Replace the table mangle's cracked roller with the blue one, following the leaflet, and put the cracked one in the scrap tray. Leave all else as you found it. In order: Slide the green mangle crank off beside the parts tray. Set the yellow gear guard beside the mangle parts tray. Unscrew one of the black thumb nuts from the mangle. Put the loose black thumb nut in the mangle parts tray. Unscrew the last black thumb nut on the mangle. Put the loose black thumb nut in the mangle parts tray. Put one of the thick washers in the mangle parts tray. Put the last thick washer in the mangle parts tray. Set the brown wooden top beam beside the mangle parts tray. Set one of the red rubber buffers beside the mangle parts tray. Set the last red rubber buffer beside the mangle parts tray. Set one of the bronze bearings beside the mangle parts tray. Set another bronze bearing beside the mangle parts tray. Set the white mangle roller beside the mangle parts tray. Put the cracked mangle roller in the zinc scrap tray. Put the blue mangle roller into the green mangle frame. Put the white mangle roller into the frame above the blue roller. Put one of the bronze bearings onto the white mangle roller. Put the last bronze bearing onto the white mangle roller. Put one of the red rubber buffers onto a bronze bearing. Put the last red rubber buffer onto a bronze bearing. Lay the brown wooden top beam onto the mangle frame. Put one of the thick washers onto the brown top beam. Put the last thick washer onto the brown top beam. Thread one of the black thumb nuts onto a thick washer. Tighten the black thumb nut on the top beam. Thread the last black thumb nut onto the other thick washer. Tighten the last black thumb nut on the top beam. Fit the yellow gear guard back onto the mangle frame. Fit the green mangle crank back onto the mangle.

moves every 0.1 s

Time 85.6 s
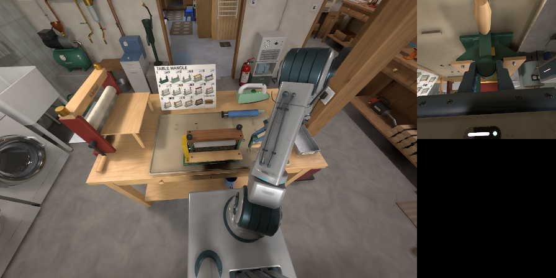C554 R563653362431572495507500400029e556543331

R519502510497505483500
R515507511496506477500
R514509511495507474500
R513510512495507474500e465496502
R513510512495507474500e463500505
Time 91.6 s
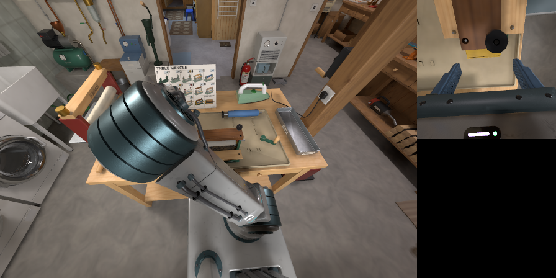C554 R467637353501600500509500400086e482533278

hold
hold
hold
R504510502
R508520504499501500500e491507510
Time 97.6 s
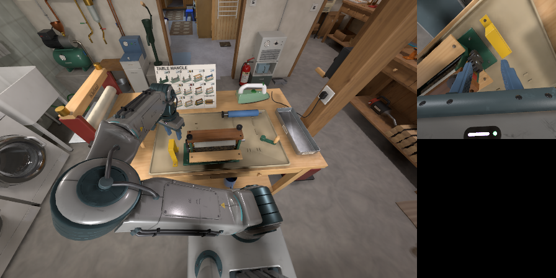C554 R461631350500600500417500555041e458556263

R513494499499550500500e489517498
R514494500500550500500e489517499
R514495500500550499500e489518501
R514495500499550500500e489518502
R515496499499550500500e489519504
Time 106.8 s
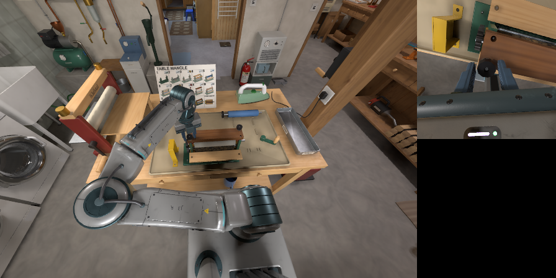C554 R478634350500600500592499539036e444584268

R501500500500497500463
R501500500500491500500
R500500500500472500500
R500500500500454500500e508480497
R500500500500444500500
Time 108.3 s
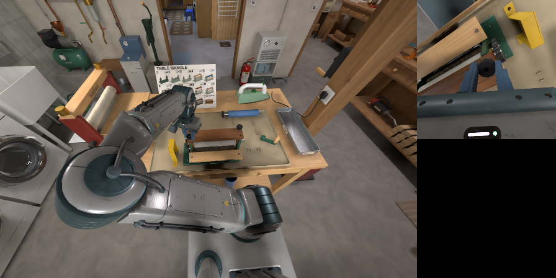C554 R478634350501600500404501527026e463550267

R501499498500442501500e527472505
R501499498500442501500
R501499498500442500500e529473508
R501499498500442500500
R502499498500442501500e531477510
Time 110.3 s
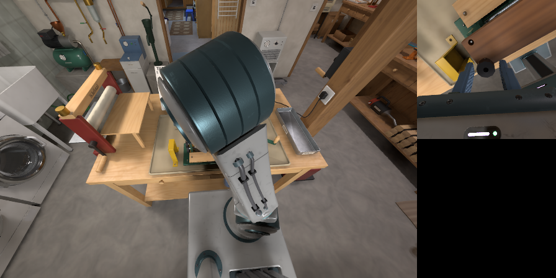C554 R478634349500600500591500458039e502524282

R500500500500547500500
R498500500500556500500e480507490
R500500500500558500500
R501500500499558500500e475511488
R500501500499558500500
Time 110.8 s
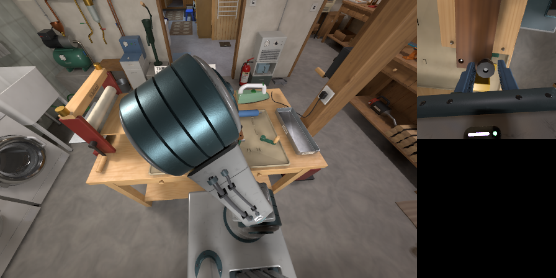C554 R478634349500600500518500402036e492527277

R499500500499557500500e472515488
R500500500500557500500
R501500500500558500500e469520488
R500501500499558500500
R500501500499558500500e468525490
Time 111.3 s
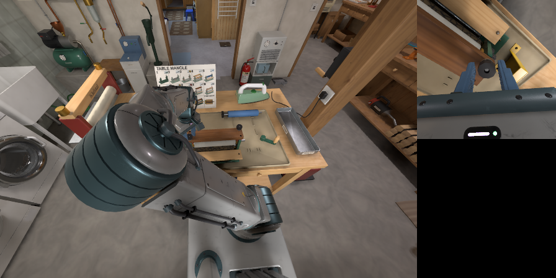C554 R478634350500600500424500435036e477536270

R500500500499557500500
R500500500499557500500e471527492
R500500500500558500500
R500501500500558500500e473529495
R500500500499558500500
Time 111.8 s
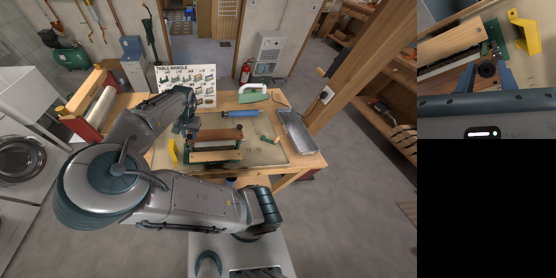C554 R478634349500600500406500533036e463550266

R501500500499558500500e477530499
R501500500499558500500
R500500500500557500500e481530500
R500500500500557500500
R500501500500558500500e484529502
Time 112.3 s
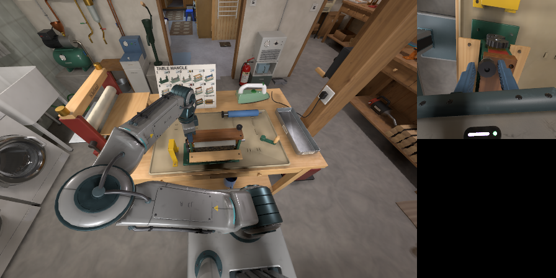C554 R478634350500600500481500598036e452566266

R501500500499558500500
R501500500499558500500e487528505
R500500500500558500500
R500501500500558500500e489527503
R500500500500554500500
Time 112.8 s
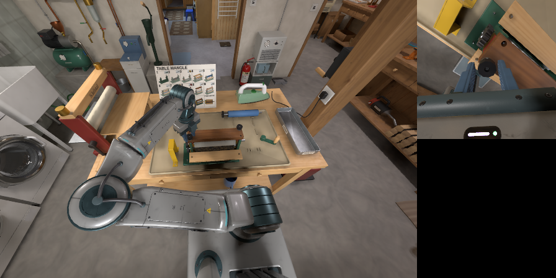C554 R478634349500600500576500566036e446580268

R501500501500535500500
hold
hold
hold
R500500500500497500463
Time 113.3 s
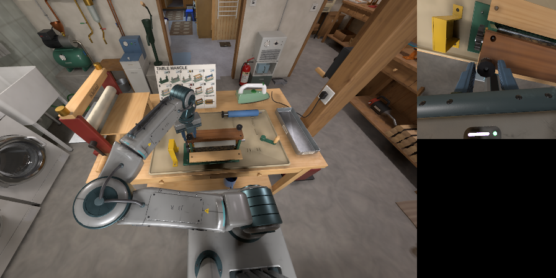C554 R478634350500600500592499539036e445583268

R500500500500491500500
R500500500500472500500e503491498
R500500500500453500500
R500500500500444500500e509476496
R500500500500442500500
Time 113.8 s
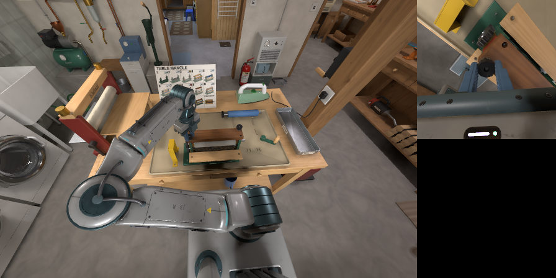C554 R478634350500600500555500583026e447576267

R500500499500442500500e512474496
R500500499500442500500
R500500499500442500500e515473497
R500500499500442501500
R500499499500442501500e518472499
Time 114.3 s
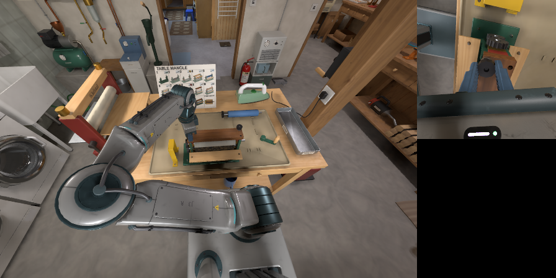C554 R478634350501600500455500590026e455562266

R500499499500442500500
R500499499500442501500e521471501
R500499498500442501500
R500499498500442501500
R501499498500442501500e527471505
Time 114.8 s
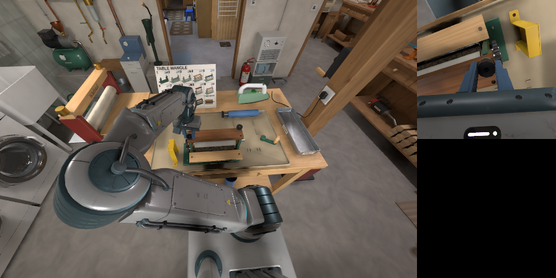C554 R478634350501600500400501506026e466547267

R501499498500442500500
R501499498500442500500
R501499498500442500500e532475510
R501499498500442500500
R502499498500442500500e530480512
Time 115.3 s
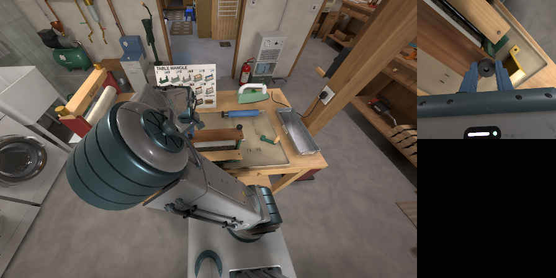C554 R478634350500600500445501417026e481534272

R502499499500442500500
R502499499500443500500e528484512
R502499499500443500500
R502499499500442500500e526489511
R502499499500442500500
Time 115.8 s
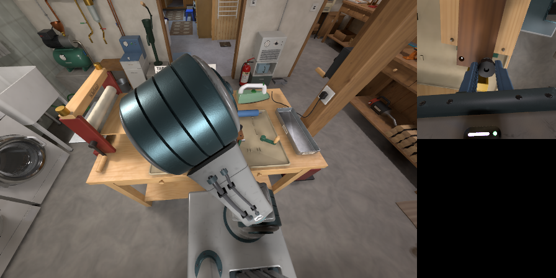C554 R478634350500600500545500410026e495526278

R502499499500442500500e520492509
R502499500500446500500
R502499500500465500500
hold
hold
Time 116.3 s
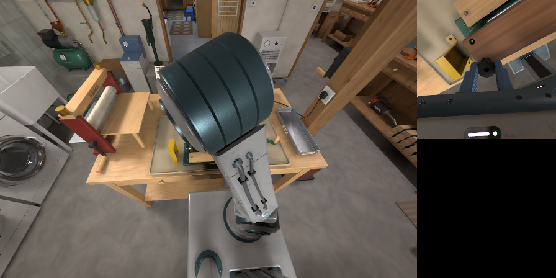C554 R478634349501600500593499463026e502524282

hold
R501499500500503500515
R501499500500510500510
R501499500500528500500e492502494
R500500500500547500500
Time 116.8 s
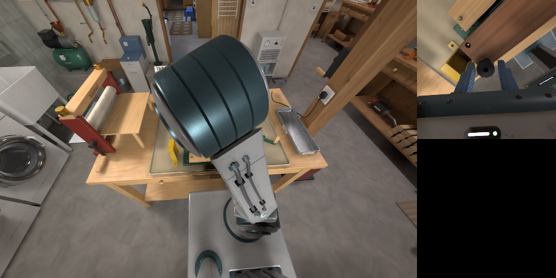C554 R478633350500600500580500440036e501524281

R500501499500556500500e481507489
R501500500500558500500
R500500500499558500500e476511488
R500500500499558500500
R500500500500558500500e471515487
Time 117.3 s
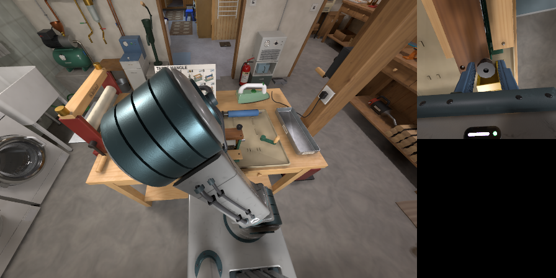C554 R478633349500600500487500401036e490529275

R500500500500558500500
R500501500500557500500e468520488
R500501500499557500500
R500500500499558500500e468525490
R500500500499558500500
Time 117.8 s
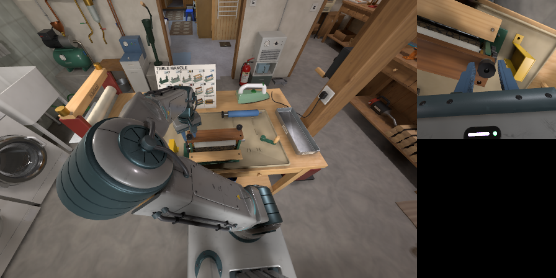C554 R478634350500600500408500461036e474539269

R500500500500558500500e471528492
R500500500500557500500
R501500500499557500500e474529496
R501500500499558500500
R500501501500558500500e477531499
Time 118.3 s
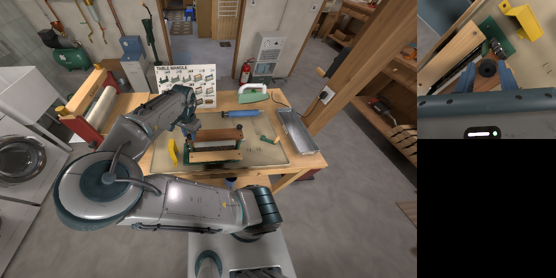C554 R478633349500600500420500560036e460554266

R500500500500558500500
R500500500500558500500e481529501
R501500500499558500500
R500501500499557500500e484529503
R500500500500558500500
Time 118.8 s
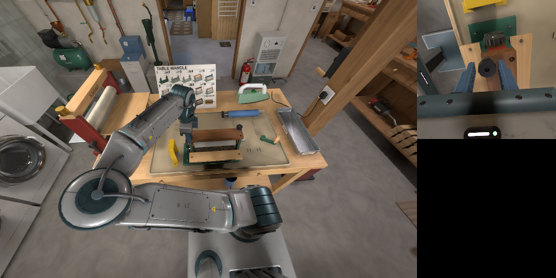C554 R478634350501600500512500599036e450569266

R500500500500558500500e487528504
R501500500500558500500
R501501500500558500500e490526506
R500500500500554500500
R500500500500534500500
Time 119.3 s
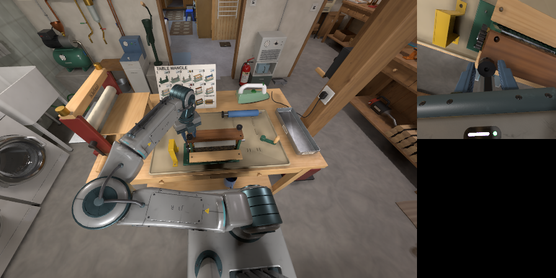C554 R478634350501600500590499544036e445582268

R500500500500513500500
R501500500
hold
R500500500500499500463
R500500500500497500500
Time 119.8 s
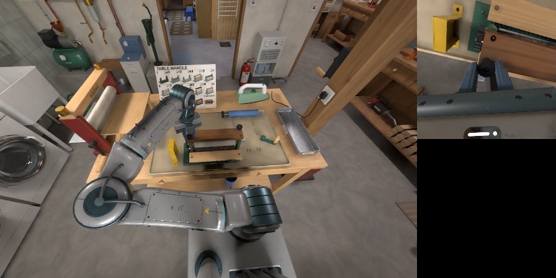C554 R478634350501600500592499540027e444583268

R500500500500491500500e501498500
R500500500500473501500
R500499500500454501500e506483497
R500499500500444500500
R500499500500442500500
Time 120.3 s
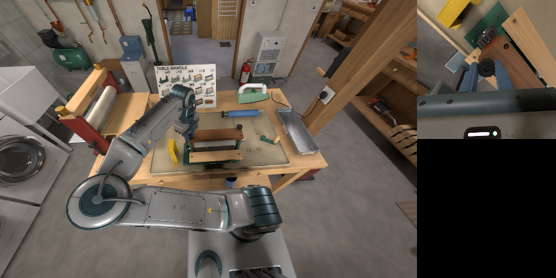C554 R479633350501600500547500589026e447577267

R500499500500442500500e513472496
R500499499500442500500
R500499499500442500500e515472497
R500499499500442501500
R500499499500442501500e517472499
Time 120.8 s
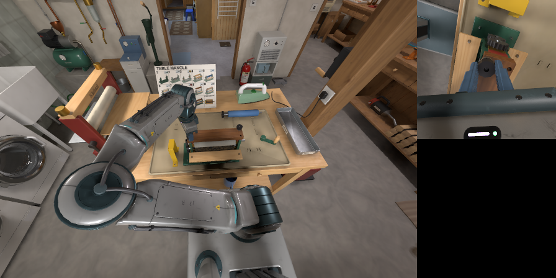C554 R479633350501600500447500585026e454562266

R500499499500442500500
R500499499500442501500
R500499498500442501500e524469502
R500499498500442501500
R500499498500442501500e527471505
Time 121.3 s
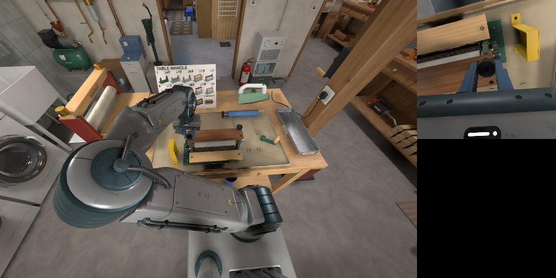C554 R478634350501600500400501496026e465547267

R501499498500442500500
R501499498500442500500e530473508
R501499498500442500500
R501499498500442500500e532477510
R502499498500442500500
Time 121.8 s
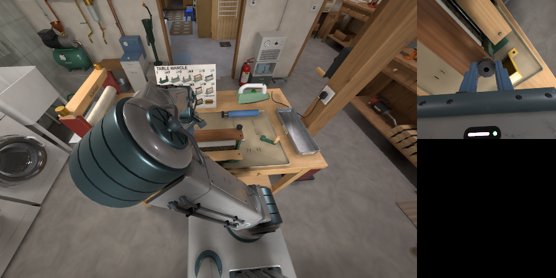C554 R478633350501600500454500411026e481534271

R502499498500442500500e530482511
R502499499500442500500
R502499499500442500500e527486512
R502499499500442500500
R502499499500442500500e524490510
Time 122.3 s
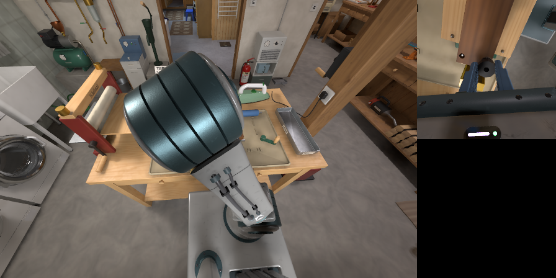C554 R478633350501600500554499416026e495526278

R502499499500442501500
R502499500500446500500e517494508
R502499500500465500500
hold
hold
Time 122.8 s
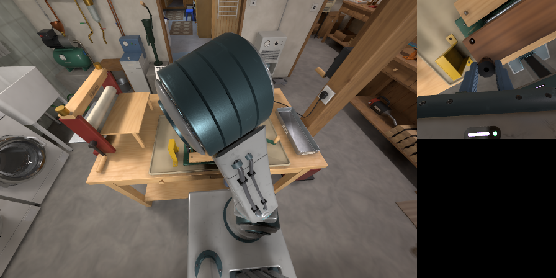C554 R478633349501600500593499463026e502524281

hold
R501499500500509501514
R501499500500520500510
R501499500500537500500e489503493
R500500500500550500500
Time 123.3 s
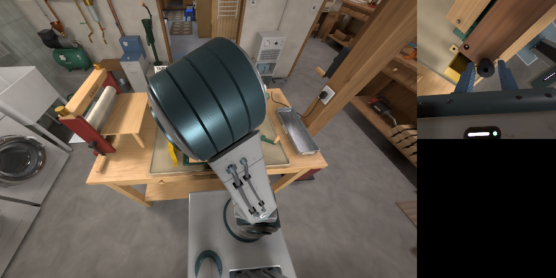C554 R478633350500600500573500431036e500524280

R500501499500557500500e479508489
R501500500499558500500
R500500500499558500500e474512488
R500500500500558500500
R499500500500557500500e470517486
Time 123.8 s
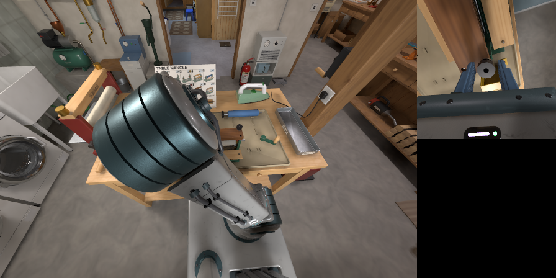C554 R478633349500600500477500403036e488529274

R500500500499557500500
R500501500499558500500e467522489
R500501500499558500500
R500500500500557500500e469526490
R500500500500557500500
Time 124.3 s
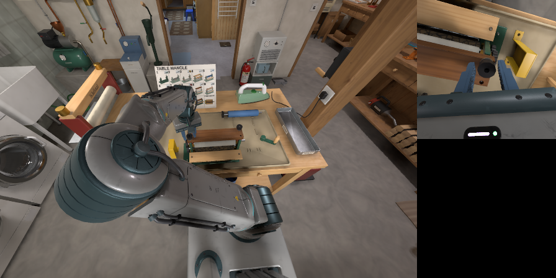C554 R478633350500600500408500461036e472541268

R500500500499558500500e471528493
R500500500499558500500
R501500501499558500500e474530497
R501500500500558500500
R500500500500558500500
